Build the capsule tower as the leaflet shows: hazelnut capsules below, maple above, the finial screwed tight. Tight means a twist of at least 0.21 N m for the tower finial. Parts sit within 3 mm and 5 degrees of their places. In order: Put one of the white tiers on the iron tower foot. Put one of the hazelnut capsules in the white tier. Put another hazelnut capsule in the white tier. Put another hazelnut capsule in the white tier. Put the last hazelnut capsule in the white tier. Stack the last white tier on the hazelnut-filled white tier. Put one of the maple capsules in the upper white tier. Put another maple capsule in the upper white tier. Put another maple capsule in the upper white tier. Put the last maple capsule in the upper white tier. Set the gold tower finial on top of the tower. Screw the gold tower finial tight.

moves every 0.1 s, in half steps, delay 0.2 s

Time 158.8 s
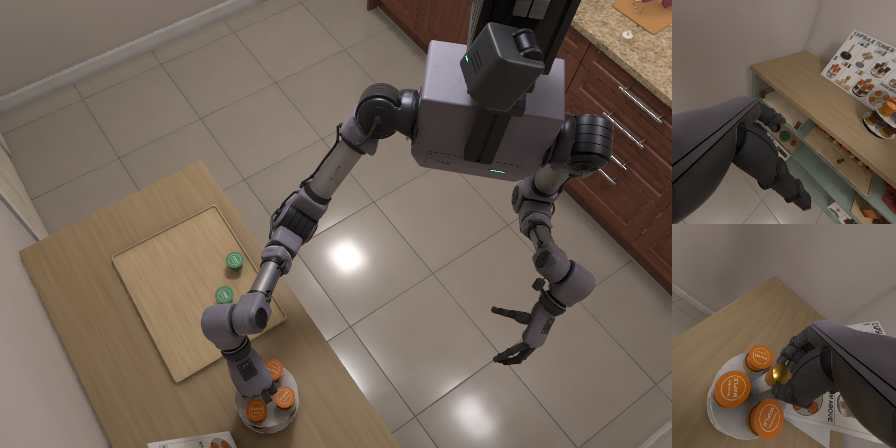C560 R465855347500600502548502412023t513528624i522568625m505565624r489540561l473538556e483823436 L606852376430569515498477597096t515512623i526395624m505394625r484394622l460398603e639845469

R502500496496614502500m500493498r500501497l500501498
R502500496498614502500
R502500496500614502500m500494498r500501498l500501498
R502500496500616502500
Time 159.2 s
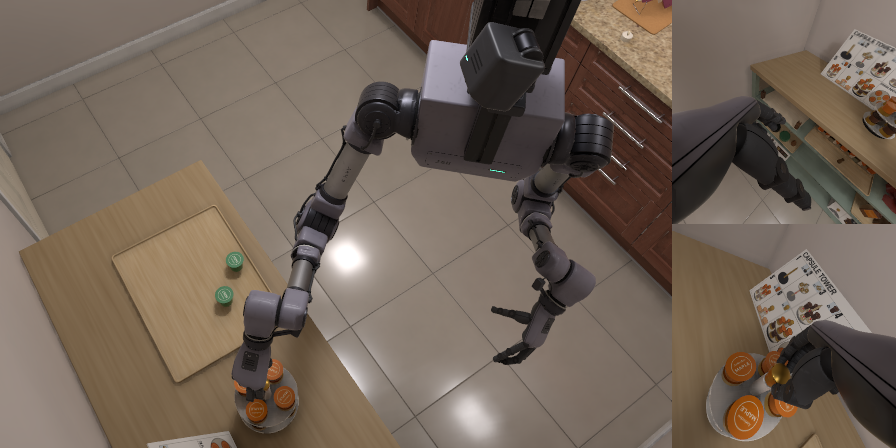C560 R466855347500600500467500406023t513527624i522567625m505564624r488541558l473538554e496834442 L606852377430569515498477597096t515512623i526395624m505394625r484394622l460398603e639844469

R502500494500614502500
R502500494500612502500t506521494r500502499l500501499
R500500494500612502500
R500500494502614502500
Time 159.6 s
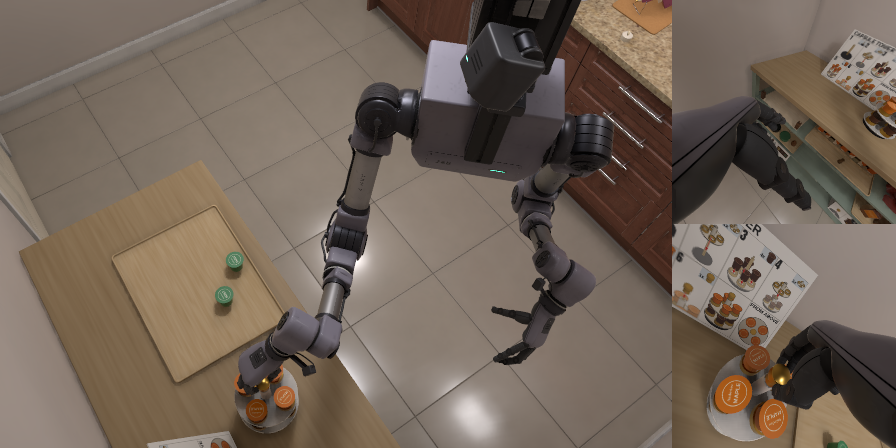C560 R466856348501600500407501463023t512527624i522567625m505564624r488541556l473539552e514835431 L606852376430569515498477597096t515512623i526395624m505394625r484394622l460398603e639844469

R500500494502610502500
R498498494502600502500
R498498496502580502500
R498498496500548502500
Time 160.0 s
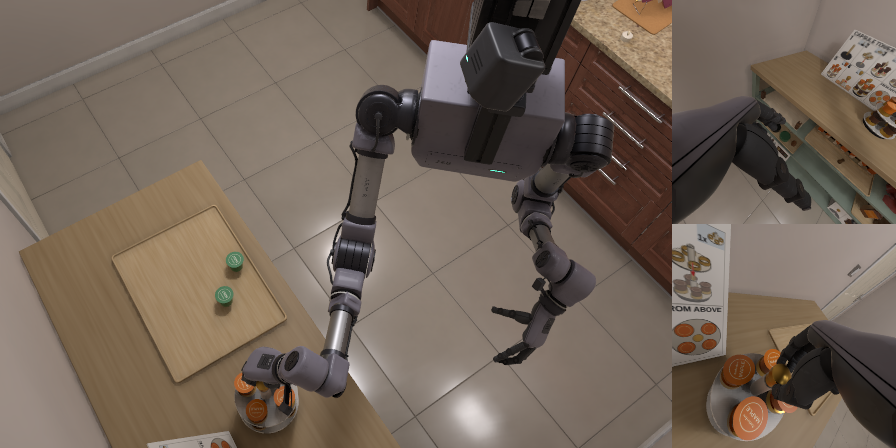C560 R466856347501600500410501544023t513527624i522567625m505564624r488543556l472540551e518823413 L606852376430569515498477597096t515512623i526395624m505394625r484394622l460398603e639844469

R496498496500518502500
hold
hold
R498498498500500500500t507520494l500501499
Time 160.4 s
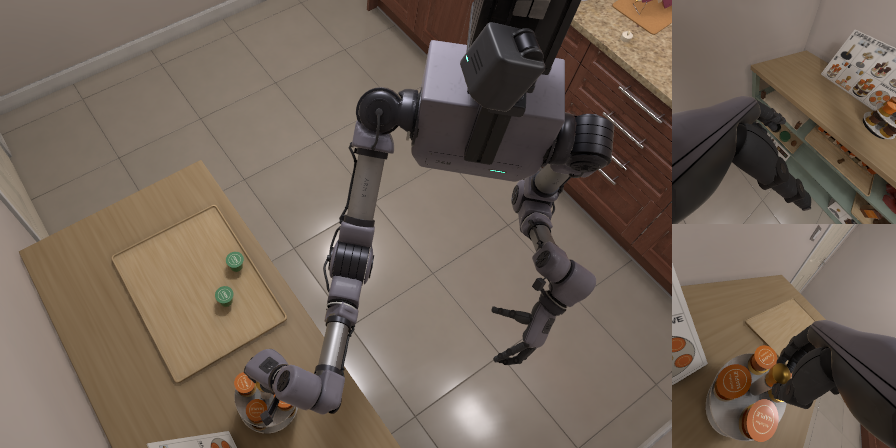C560 R466856347500600500427500568023t513528624i522567625m505565625r488543556l472540551e516814405 L606852376430569515498477597096t515512623i526395624m505394625r484394622l460398603e639844469

hold
hold
hold
R496500498500498500500t505518495i499490497m500494498
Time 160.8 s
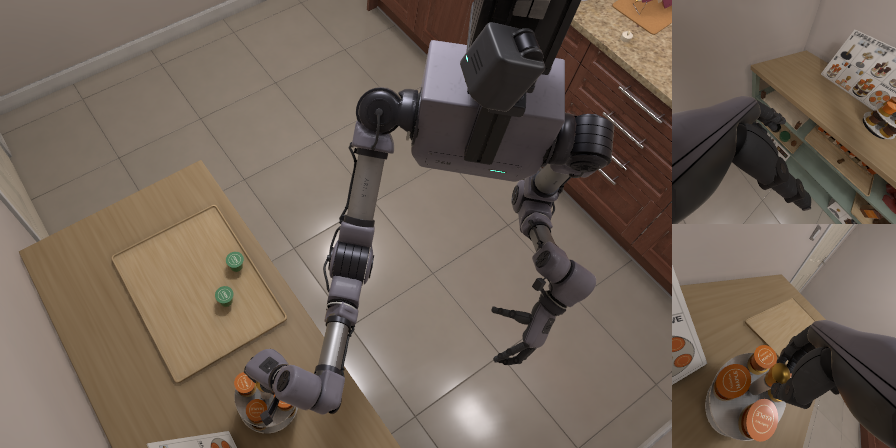C560 R467856347500600500427500568023t514528624i522568625m505565625r488543556l472540551e516814405 L606852376430569515498477597096t515512623i526395624m505394625r484394622l460398603e639844469

R496500496500492500500t502508498i500496499m500497499
R496498496500478502500t499500500i500501500m500501500
R496500496500460502500t500499500
R498500498500428500500m500501500
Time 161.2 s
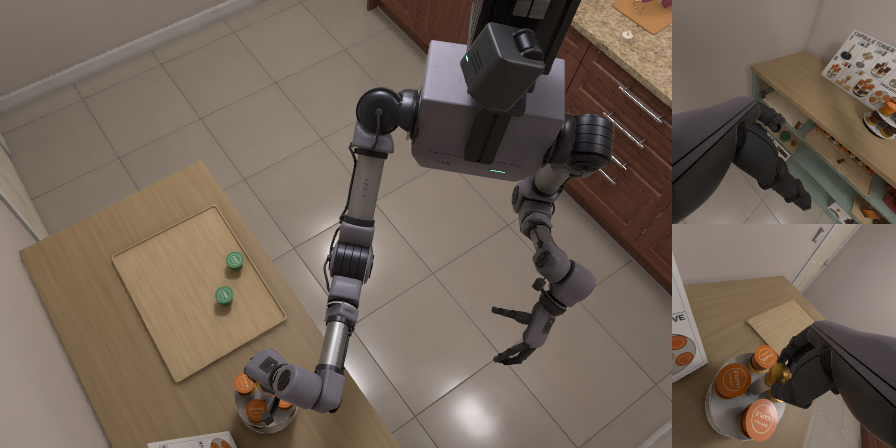C560 R467856347501600500424500565024t514527624i522568625m505565625r488543556l472541551e516814405 L606852376430569515498477597096t515512623i526395624m505394625r484394622l460398603e639844469

R500500498500400500500t501499500i500501500
R502502502500386500500t501499500i500502500m500501500
R500500500500386500500t500497500i500503500m500502500
R498500500498386500500m500502499
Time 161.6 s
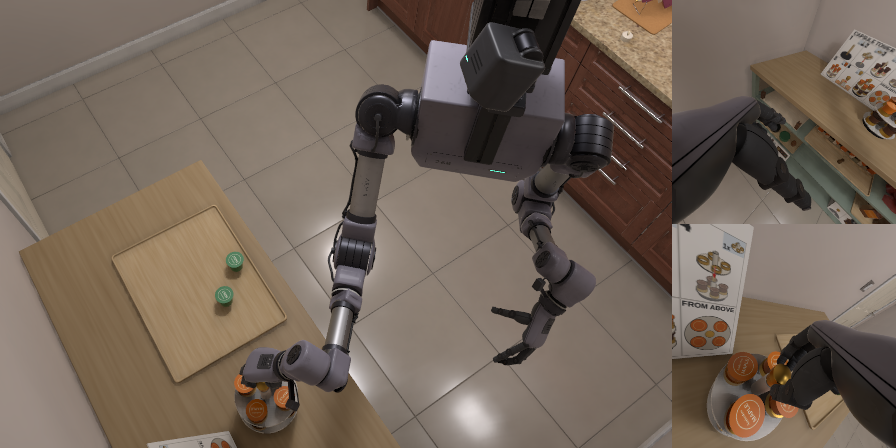C560 R466856347501600500401501511028t514525624i523570625m505567625r488543556l472541551e519826416 L606852376430569515498477597096t515512623i526395624m505394625r484394622l460398603e639845469

R498500500498384500500i500501500
R500500500498382500500i500499500m500502500r500499502l500499502
R500498500498386500500r500499505l500499504
R500500500500386498500r500499505l500499504
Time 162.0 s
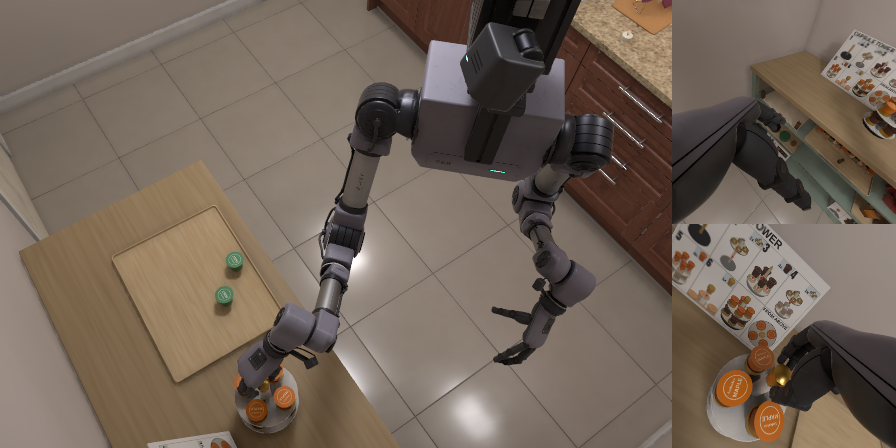C560 R466856347500600501427500431033t514523624i523572625m505569624r488543556l472541551e513836433 L606852376430569515498477597096t515512623i526395624m505394625r484394622l460398603e639845469

R500500500500386498500r500499505l500499505
R498498500500386496500i500501500r500499505l500499504
R498500502500388496500r500499504l500499504
R496498500500384496500r500499503l500499503
